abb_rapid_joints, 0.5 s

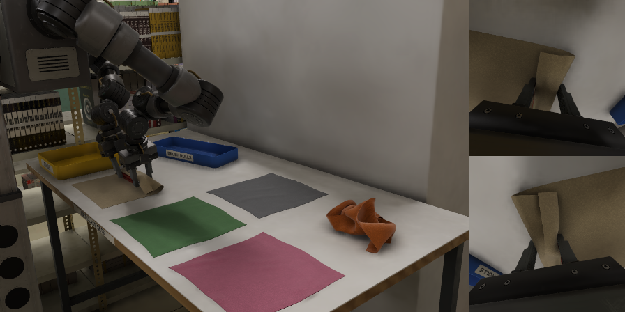R joints 51 14 -99 113 -69 -53 85, 311 -25 24, 17 24 -96, -99 0 -17, 39. L joints 64 21 -121 120 -45 -50 81, 311 91 23, 16 -24 -96, 99 0 17, 43. Torso joints 858. Base. Camera -282 -1322 514, 57 77 -29, 80 -60 -4
T_ROB_R: MoveAbsJ [50.6,14.0,-99.2,112.6,-68.9,-53.3,85.4], vmax, fine, tool0;
T_ROB_R: g_MoveTo 39.5;
T_ROB_L: MoveAbsJ [64.1,20.6,-120.9,119.6,-45.2,-49.9,80.9], vmax, fine, tool0;
T_ROB_L: g_MoveTo 42.8;
Set_torso [858.1];
Set_base [0.0,0.0,0.0];

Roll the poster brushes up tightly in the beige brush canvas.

T_ROB_R: MoveAbsJ [47.9,11.5,-103.1,115.7,-73.5,-72.3,91.1], vmax, fine, tool0;
T_ROB_R: g_MoveTo 39.4;
T_ROB_L: MoveAbsJ [61.6,19.3,-126.8,123.1,-34.2,-70.6,72.5], vmax, fine, tool0;
T_ROB_L: g_MoveTo 39.8;
